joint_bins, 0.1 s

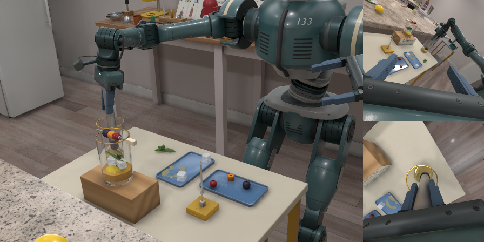R joints 82 49 -68 77 -106 99 47, 569 -351 171, 14 -6 -99, -37 -93 0, 24. L joints 0 31 36 143 -79 80 1, 339 209 278, 53 -82 -20, -74 -57 37, 110. Torso joints 391. Base. Camera 1349 583 695, -69 -57 -44, -62 78 -6

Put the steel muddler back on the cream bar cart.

136 123 129 119 129 135 124 2 128 128 127 128 127 128 128 255 128 128 128 128
